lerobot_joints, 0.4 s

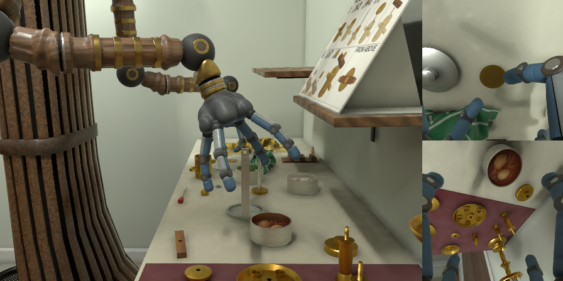R joints -78 -40 60 112 16 -72 46, 559 -400 976, 40 -13 -91, 86 -28 42, 195, tips 0 -110 179, 109 0 179, 0 109 179, -109 0 179. L joints -12 -5 38 91 4 -87 -71, 451 445 831, 1 0 -100, -70 71 -1, 53, tips 0 37 167, 146 0 157, 0 -36 166, -141 0 162. Torso joints 648. Camera 588 -1237 1209, -13 97 -19, 99 13 -2
{"right_j1.pos": -78.3, "right_j2.pos": -40.4, "right_j3.pos": 60.0, "right_j4.pos": 112.5, "right_j5.pos": 16.1, "right_j6.pos": -71.5, "right_j7.pos": 46.2, "right_grip.pos": 100, "right_thumb_x.pos": 0.0, "right_thumb_y.pos": -109.6, "right_thumb_z.pos": 178.9, "right_index_x.pos": 109.4, "right_index_y.pos": 0.0, "right_index_z.pos": 179.0, "right_middle_x.pos": 0.0, "right_middle_y.pos": 109.4, "right_middle_z.pos": 179.0, "right_ring_x.pos": -109.4, "right_ring_y.pos": 0.0, "right_ring_z.pos": 179.0, "left_j1.pos": -12.0, "left_j2.pos": -5.2, "left_j3.pos": 37.6, "left_j4.pos": 91.1, "left_j5.pos": 3.7, "left_j6.pos": -86.6, "left_j7.pos": -70.9, "left_grip.pos": 27, "left_thumb_x.pos": 0.0, "left_thumb_y.pos": 36.7, "left_thumb_z.pos": 167.2, "left_index_x.pos": 146.0, "left_index_y.pos": 0.2, "left_index_z.pos": 157.5, "left_middle_x.pos": -0.1, "left_middle_y.pos": -36.2, "left_middle_z.pos": 166.5, "left_ring_x.pos": -141.4, "left_ring_y.pos": -0.2, "left_ring_z.pos": 161.7, "t1.pos": 647.7}

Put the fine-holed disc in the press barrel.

{"right_j1.pos": -78.3, "right_j2.pos": -40.4, "right_j3.pos": 60.0, "right_j4.pos": 112.5, "right_j5.pos": 16.1, "right_j6.pos": -71.5, "right_j7.pos": 46.2, "right_grip.pos": 100, "right_thumb_x.pos": 0.0, "right_thumb_y.pos": -109.6, "right_thumb_z.pos": 178.9, "right_index_x.pos": 109.4, "right_index_y.pos": 0.0, "right_index_z.pos": 179.0, "right_middle_x.pos": 0.0, "right_middle_y.pos": 109.4, "right_middle_z.pos": 179.0, "right_ring_x.pos": -109.4, "right_ring_y.pos": 0.0, "right_ring_z.pos": 179.0, "left_j1.pos": -11.8, "left_j2.pos": -4.5, "left_j3.pos": 37.8, "left_j4.pos": 89.0, "left_j5.pos": 3.3, "left_j6.pos": -85.0, "left_j7.pos": -71.3, "left_grip.pos": 27, "left_thumb_x.pos": 0.0, "left_thumb_y.pos": 36.8, "left_thumb_z.pos": 167.2, "left_index_x.pos": 145.9, "left_index_y.pos": -0.2, "left_index_z.pos": 157.5, "left_middle_x.pos": -0.1, "left_middle_y.pos": -36.0, "left_middle_z.pos": 166.6, "left_ring_x.pos": -145.4, "left_ring_y.pos": -0.2, "left_ring_z.pos": 158.2, "t1.pos": 647.7}
